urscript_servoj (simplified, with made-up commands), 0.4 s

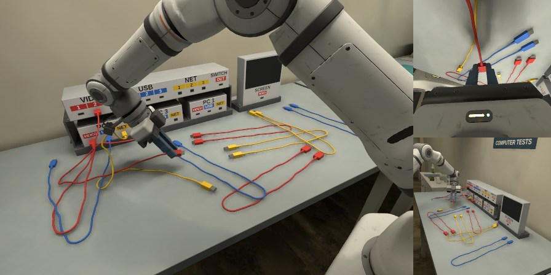R joints -20 44 78 -16 86 154, 587 129 64, -32 -42 -85, 79 -61 0, 18. Torso joints 404. Camera 141 381 412, 65 -55 -53, -67 -74 -5
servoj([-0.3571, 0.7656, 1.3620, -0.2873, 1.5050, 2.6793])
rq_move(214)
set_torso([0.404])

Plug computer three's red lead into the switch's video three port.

servoj([-0.4113, 0.7413, 1.3534, -0.3986, 1.4627, 2.4609])
rq_move(255)
